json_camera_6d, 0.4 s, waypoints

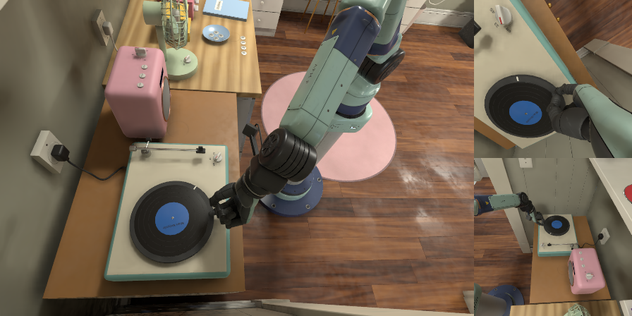R -74 119 535, -91 41 9, 28 45 85, 0, tips 33 78 94, 28 109 122, 5 40 64, -10 37 59, -22 37 55. Camera 671, 11 -49 -86
{"arm": {"position": [-0.074, 0.119, 0.535], "rotation": [-0.308, -0.793, 0.526, 0.283, 0.451, 0.846], "gripper": 0.000, "thumb": [0.033, 0.078, 0.094], "index": [0.028, 0.109, 0.122], "middle": [0.005, 0.040, 0.064], "ring": [-0.010, 0.037, 0.059], "little": [-0.022, 0.037, 0.055]}}

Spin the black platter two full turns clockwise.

{"arm": {"position": [-0.118, 0.196, 0.487], "rotation": [-0.308, -0.793, 0.525, 0.280, 0.452, 0.847], "gripper": 0.000, "thumb": [0.032, 0.078, 0.094], "index": [0.029, 0.114, 0.120], "middle": [0.005, 0.041, 0.064], "ring": [-0.010, 0.037, 0.059], "little": [-0.022, 0.037, 0.055]}}
